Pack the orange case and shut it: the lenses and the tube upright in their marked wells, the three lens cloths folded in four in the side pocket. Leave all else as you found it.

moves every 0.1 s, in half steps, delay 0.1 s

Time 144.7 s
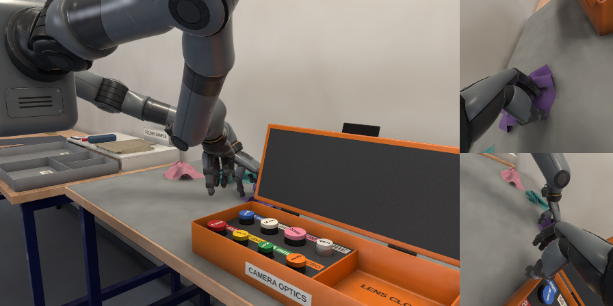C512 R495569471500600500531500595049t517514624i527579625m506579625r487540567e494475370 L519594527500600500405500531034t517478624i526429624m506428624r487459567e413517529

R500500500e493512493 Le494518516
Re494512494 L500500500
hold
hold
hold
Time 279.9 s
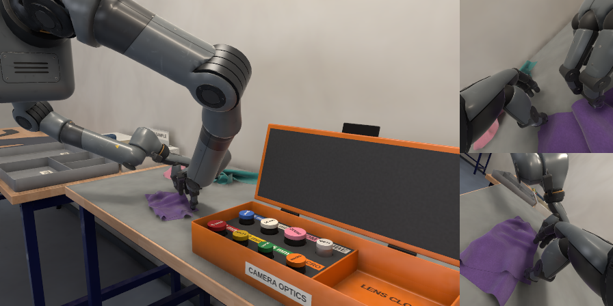C512 R473591512487595528458470586059t517509624i527585625m506585624r487540567e500502408 L468594545518598510415521451050t517486623i527420624m506420625r487460567e352530532

hold
Rt499498500
Rt500498500
hold
R500504500
Rt500498500 L500502500
L500504500t500501501
hold
Rt500497500
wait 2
R501504497 L497504502500498500500
R500504493501502502500 L493504504500494500500t500502500
R502504489501504502500 L489504505502492499500
R502504485500504500500 L484504505503490501500
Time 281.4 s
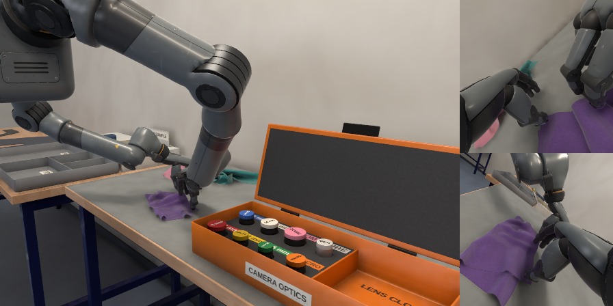C512 R473591511487595528459469586059t516510624i527585625m506585624r487540567e499502407 L468594546518598510417521449049t518485624i527420624m506420625r487460567e351530531

R501504480500506500500t501496500 L481504507501486502500e490504492
R502504477500508500500t501495500 L479504509500482500500t498504500e489506490
R501504476500508500500 L478504510500482500500
R501504476500508500500 L477504508500482500500t497505499
R500504478501506502500 L479504509500484500500
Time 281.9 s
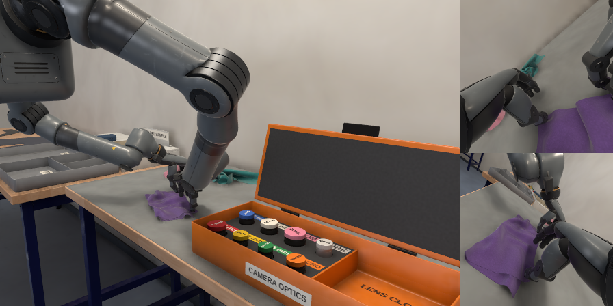C512 R473591506489595528463469588059t516510624i527585625m506585624r487540567e497504399 L463594547516598513425521438048t518485624i527420624m506420625r487460567e348532528

R501504480501506502500t502495500 L483506506501488502500
R502504485t502495500 L487504506501490502500t498505500
R501504490 L489504505
R500504496498502501500t501494500 L493504504500496500500
hold
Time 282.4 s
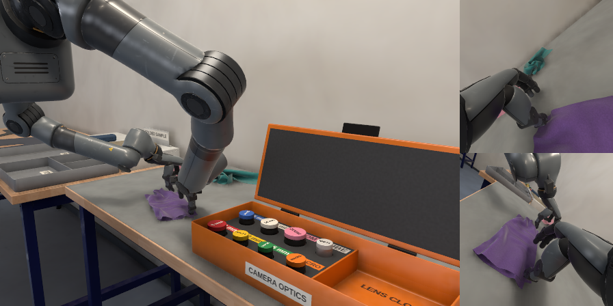C512 R474591503489595529466469589060t517509624i527585625m506585624r487540567e496505395 L460594549515598514430521431051t516487623i527420624m506420625r487460567e347533526

hold
Lt499503501
Rt500499500i500497500m500497500 L497504499
R501502497t500504500i500495500m500495500 L497496499
R501498497497500499500i500495500m500495500 L497488499t499503500
R499492498496500498500t500504500i500496500m500495500 L498472501t499501500
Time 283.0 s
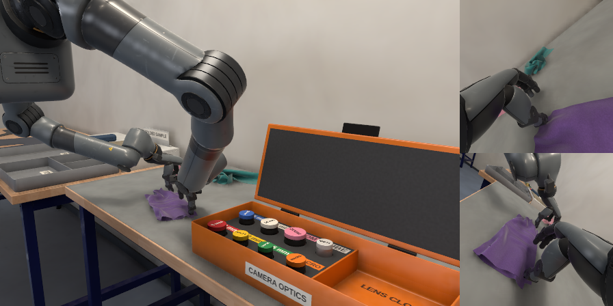C512 R474591502489595528467470589056t517510624i527581625m506582624r487540567e497504395 L459593549515598514431520430053t516489624i527420624m506420625r487460567e347533526

R497484499496500498500t500504500i500497500 L497462502502502499500t501498500
R495480496493500497500t500504500 L487456509500508500500t501497500
R495480496491500497500i500498500m500499500r500500499 L475456516501516502500
R491488494489500498500t500501500i500499500r500500501 L461464525501522502500e449454542
R486496490488500496500t500502500i500499500m500498500r500500499 L453474527498528501500e442442547
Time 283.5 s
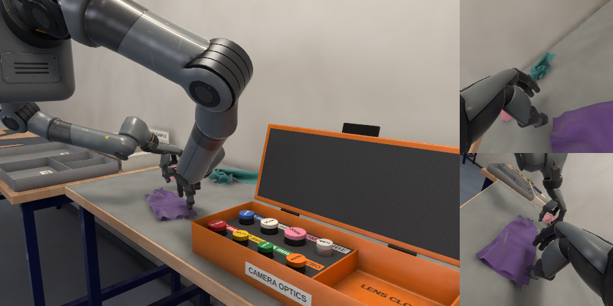C512 R473587501492597522466476591046t517515624i526578625m506578624r487540566e500498397 L456583551516598514426521436051t516487624i527420624m506420625r487460567e339526532

R487500487488500496500t500501500i500501500m500500501r500500501 L449478528498530501500e440436543
R486502485490498495500m500501500 L449478528499530503500e445432540
R488504484490498495500m500501500 L450478530499528503500e451426539
R488506484488498496500 L450478530498528501500e457420537
R487506487488500496500 L452478529498530501500
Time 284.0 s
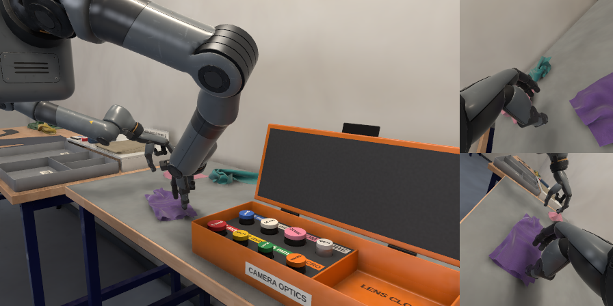C512 R469588497496599512465487593046t517516624i526578625m506578625r487540567e502494400 L442577559517598508411519458051t516487624i527420624m506420625r487460567e325507543

R486506485488500496500 L452480529498530501500
R487504487491500497500 L457482525498526501500
R491502489493498497500r500500499 L465484520501520502500
R494502490494498499500 L475488516501514502500
R496502493494500499500 L483492511498510501500
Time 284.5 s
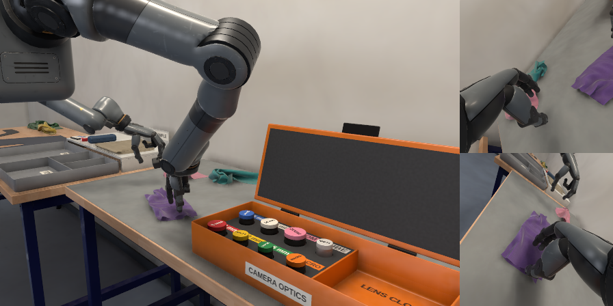C512 R466589494499600503464497593046t517516624i526578625m506578625r487540567e504491402 L431572565518598504404518479051t516487624i527420624m506420625r487460567e320489549

L490498506498506501500
hold
hold
hold
R499504498
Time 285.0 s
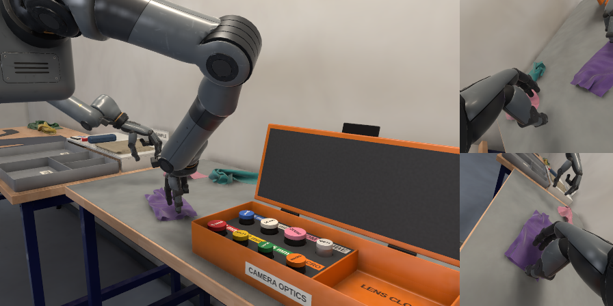C512 R466589493499600501464499593046t517516624i526578625m506578625r487540566e504491403 L429571567517598503403518483051t516487624i527420624m506420625r487460567e320486550

R500508500
R500510500
R500514500
R500516500
R500514500
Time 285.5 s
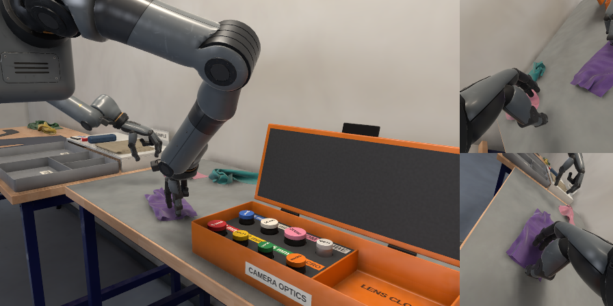C512 R466592493499600501464499593046t517516624i526578625m506578625r487540566e503493403 L429571567517598503403518483051t516487624i527420624m506420625r487460567e320486550

R500512500
R500510500
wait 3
R500502500
hold
hold
R499502503503500501500t500503500i500497500m500497500
